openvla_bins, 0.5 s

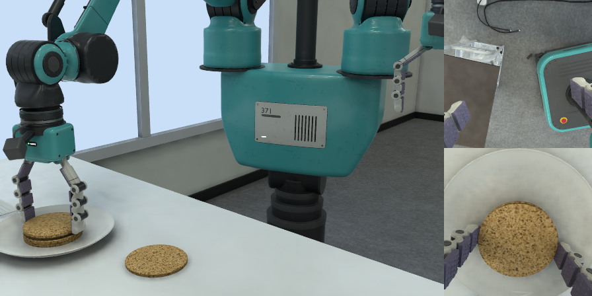R -278 118 814, 0 96 27, -92 -10 37, 91. L 357 -55 811, 0 96 27, -92 -10 37, 116. Camera 363, 0 -96 -27

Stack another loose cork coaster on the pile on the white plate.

128 130 129 128 128 128 255 128 128 128 128 128 128 255
